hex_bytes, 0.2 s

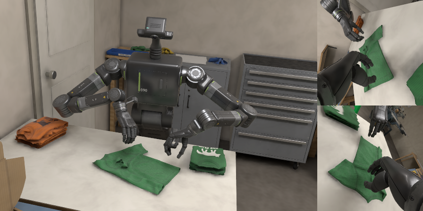R -101 742 1389, -7 99 -7, 66 -1 -75, 30, tips 15 24 124, 21 69 125, 4 69 125, -12 70 122, -28 72 109. L 122 741 1270, -19 93 -32, 91 4 -41, 30, tips 15 -24 125, 23 -69 126, 6 -69 125, -10 -40 66, -22 -39 60. Base. Camera 1590, 3 37 93, 100 -7 0

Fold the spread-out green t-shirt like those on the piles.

80780488180A80A800B1B8008008008008008008008008008008008008008008008197FB83E800800800B06800800800800800800800800800800800800800800800800800800
